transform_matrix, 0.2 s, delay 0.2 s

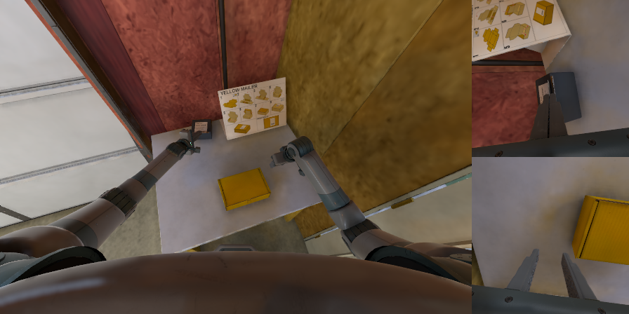R 569 -207 132, 29 10 -95, -30 95 0, 46. L 801 215 97, 84 -26 -47, -50 -3 -87, 0. Base. Head 0 57. Camera 126 0 893, 54 0 -84, 0 -100 0
right matrix: -0.908 -0.299 0.294 0.569 -0.283 0.954 0.096 -0.207 -0.309 0.004 -0.951 0.132; gripper: 0.046
left matrix: -0.210 -0.497 0.842 0.801 -0.965 -0.032 -0.260 0.215 0.156 -0.867 -0.473 0.097; gripper: 0.000
base: 0.000 0.000 0.000
head: -0.002 0.999

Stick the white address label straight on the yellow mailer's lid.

right matrix: -0.908 -0.299 0.294 0.567 -0.283 0.954 0.096 -0.207 -0.310 0.004 -0.951 0.133
left matrix: -0.195 -0.500 0.844 0.750 -0.968 -0.038 -0.247 0.187 0.156 -0.865 -0.476 0.156
